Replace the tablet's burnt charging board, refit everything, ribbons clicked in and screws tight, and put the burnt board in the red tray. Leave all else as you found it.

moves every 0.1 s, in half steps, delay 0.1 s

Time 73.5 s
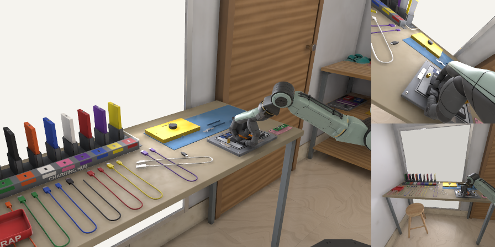C523 R557639537498600502434497575013t522533629i523578631m508552589r487548579e662612504

Rt501506497i501494497m500500496r500500496
Rm500500496
Rt500507498i501492498m500500496r500500497
Rm500500496r500500497
R500496500i501492497m500500496r500500497
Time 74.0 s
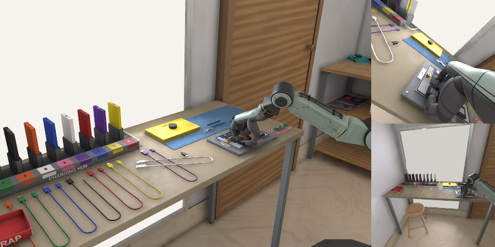C523 R557639537498600502434497575012t522534629i523577631m508552583r487548574e662612504

R502492499m500500496r500501497
R501486502
R501482506m500500497r500501497
R505480522
R509480545m500501498r500501498
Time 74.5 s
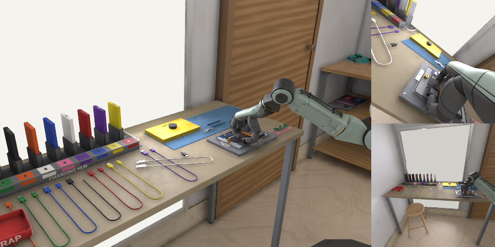C523 R558636538498600502434497575011t522534629i523577631m508552578r487550570e661612504

R514486567
R518494589m500501499r500502499
R522498601
R523500603
R522500605
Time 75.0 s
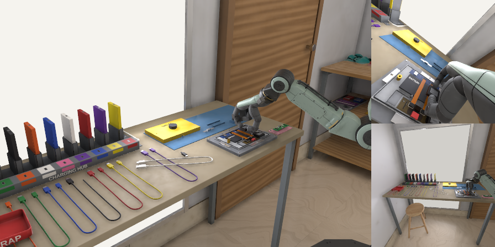C523 R562633561498600502434497575012t522534629i523577631m508554576r487552568e659612507

R522500605
R522500605
R522500605
R521502604
R520508602
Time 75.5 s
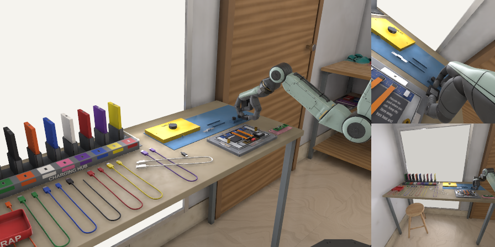C523 R569634590498600501434498575012t522534629i523577631m508554576r487552568e653610516

R519516591
R515524575
R512528550
R505528524
R502524508
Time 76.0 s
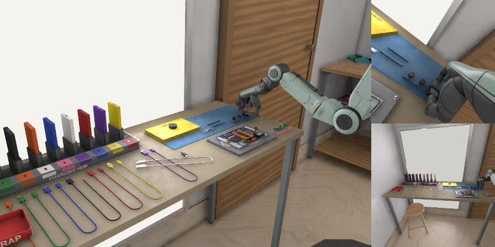C523 R573639611498600502434497575012t522534629i523577631m508554576r487552568e650607526

R500518500
R499512498
hold
hold
hold
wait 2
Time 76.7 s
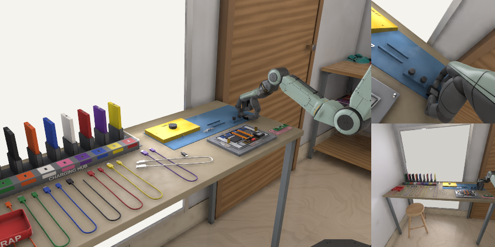C523 R573643611498600502434497575012t522534629i523577631m508554576r487552568e650608526

Rt500503499i501496498
Rt501500500i500499500
Rt500499500i500501500
R500500500
R500496500t500499500i500501500
R500488500t500498500i500501500
R499478498t500494500i499505499m500500501r500500501
R499472494i499506500m500499506r500498505
R502470477t500498500i499505500m500500507r500497508
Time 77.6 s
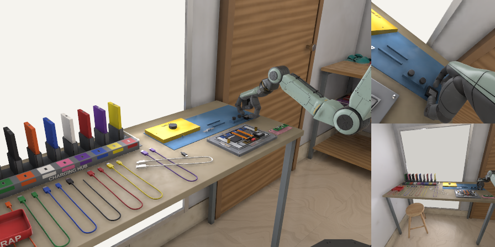C523 R573640611498600502434497575018t522530629i523580631m508554576r487552568e650608526

R503472456i500502500m500500507r500497508
R504478428m500500507r500499506
R506486405500500500500m500499506
R507494394r500500502
R506500392
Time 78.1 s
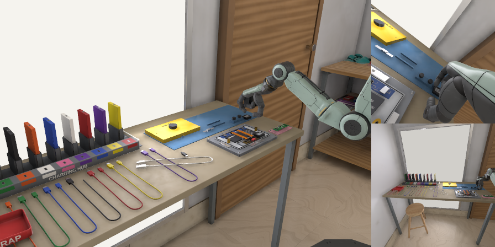C523 R574633596497600503434496575021t522528629i523585631m508553588r487549578e654610518

R507502389
R506502392
R506502396
R505502403
R504508428
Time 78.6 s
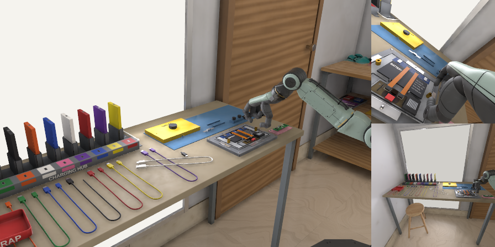C523 R576633566497600503435496575021t522528629i523585631m508552589r487548579e668612504

R503516456
R501522479
R499522494
R499518498
R500514500
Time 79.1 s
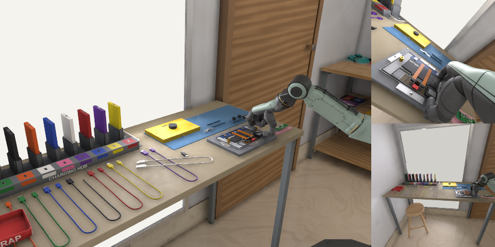C523 R576637555498600503434496575021t522528629i523585631m508552589r487548579e674612500

hold
hold
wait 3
Rt500504500i500497500
Rt500505500i500495500
Ri500495500
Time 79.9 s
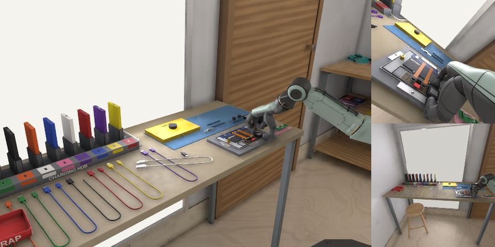C523 R576639555498600503434496575021t522528629i523585630m508552589r487548579e675612500

Ri501495500
Rt500497500i501495500
Ri500498500
Rt500501499i500498499
Rt500505498i500496498m500500497r500500497
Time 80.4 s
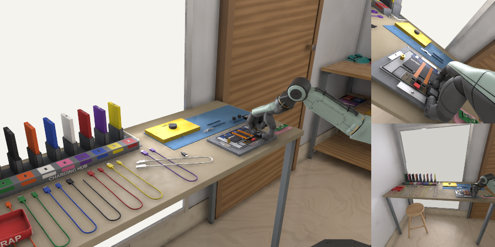C523 R576639555498600503434496575015t522530629i524577631m508552589r487548579e675612500

Rt501507497i501494497m500500496r500500496
Rm500500496
Rt500507498i501493497m500500496r500500497
R500498500m500500496r500500497
R500496500t500506498m500500496r500500497
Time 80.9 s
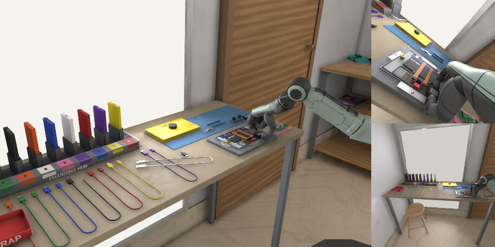C523 R576639555498600503434497575012t523534628i523577630m508552585r487548576e675612500

R500492500i501492497m500500496r500501497
R499486503m500500496r500501497
R501480506
R502478521m500501498r500501497
R504482547
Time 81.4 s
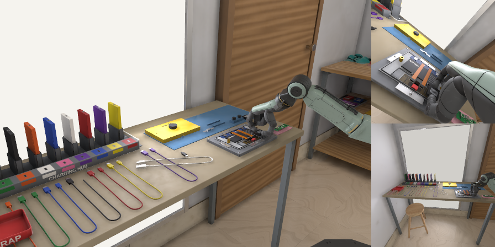C523 R576636555498600503434496575012t523534629i523577630m508552578r487549570e674612501

R506488573
R507494593m500501499r499502499
R508498604
R509500607
R509500607
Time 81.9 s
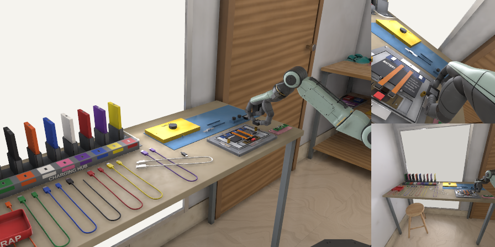C523 R578633576498600502434497575012t523534629i523577630m508554576r486552567e664612507

R509498607
R509502607
R509508607
R508516597
R507522580
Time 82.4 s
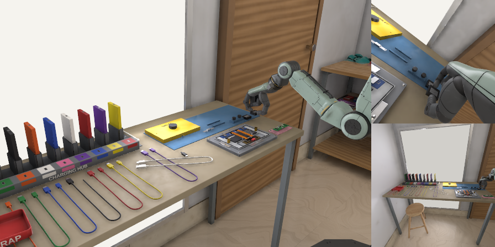C523 R581634606498600502434497575012t523534629i523577630m508554576r486552567e654609522

R505528554
R502530526
R499526507
R500520500
R499512498
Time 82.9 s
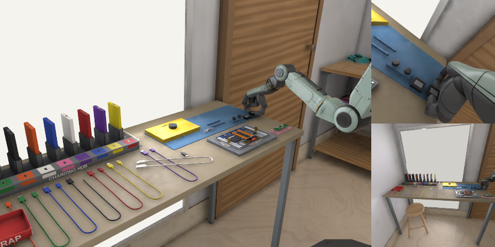C523 R582641620498600502434497575012t523534629i523577630m508554576r486552567e652607529

hold
hold
hold
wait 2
Rt500503499i501496499
Rt501500500i500499500
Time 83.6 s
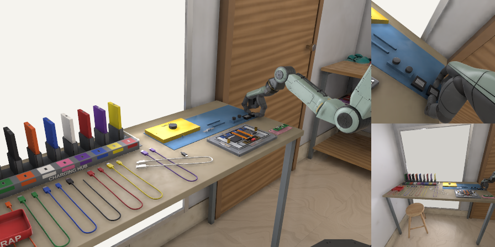C523 R582643619498600502434497575012t522534629i523577630m508554576r486552567e652607529

Rt500499500i500501500
R500500500
R500498500t500498500i500501500
R500494500t500498500
R500490500t500498500i500501500
R500488500i500502500m500499503r500499503
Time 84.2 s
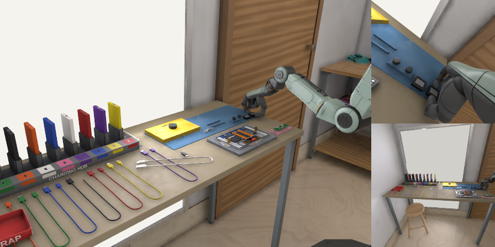C523 R582642619498600502434497575016t522532629i523579631m508554576r486552567e652607529

R500488500t500501500m500499507r500499506
R500492500m500500507r500499506
R500496500m500500507r501499506
Rm500499506r501498505
Rm500499505r500498505
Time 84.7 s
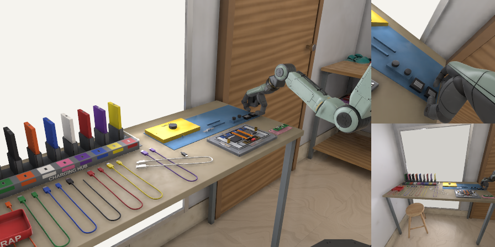C523 R582640619498600503434497575016t522532629i523581631m508553584r486550575e652607529

Rr500499503
Rt500502500i500498500m500500502
R498496496500498500500t500505500i501494500
R497490490500494500500
R494482479500484500500
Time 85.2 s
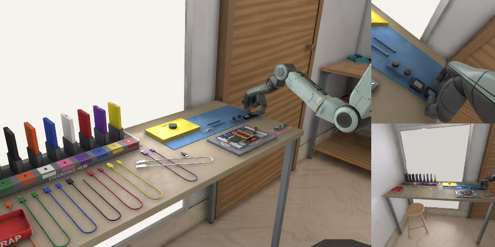C523 R582640619498600503434497575014t522533629i523579631m508552589r487549579e652607529

R491478469500476500500
R486478460500470500500t500501500
R485482452500466500500
R483488448498464501500i500499500
R481492449498464501500t500500499i500497499m500500499
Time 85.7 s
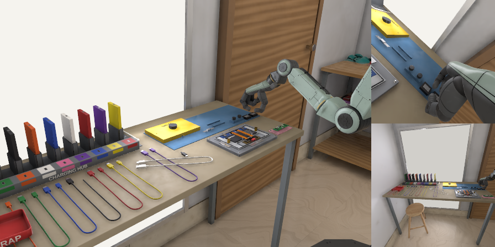C523 R579634610497600503418496557007t522538629i524575631m508552590r487549579e653608528

R484498450498464501500i499500500m499500500
R484500450498464501500t500501500
R484500450500464500500i500501500
R484500450499464498500
R484500450497464499500m501500500
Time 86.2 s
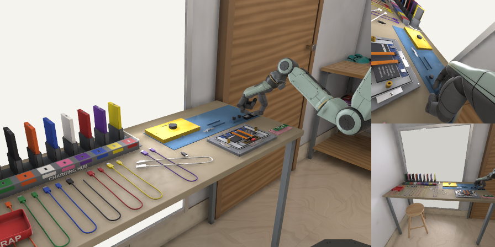C523 R574633596496600502403496526006t522538628i524574631m507552590r487549579e653608526

R484500450498464501500
R484500450498464501500
R483500448498464501500
R482500451498466501500
R482500451498466501500
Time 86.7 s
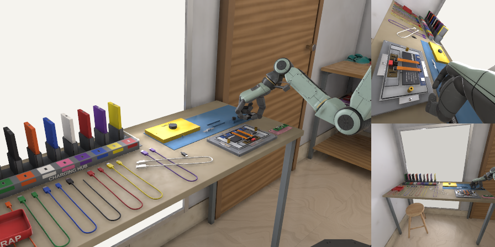C523 R570633583496600500400496494005t522539629i524574631m508552590r487549579e651608526

R482500451499464498500
R484500450499464498500
R483500448498464501500
R484500450498464501500
R484500454498468501500
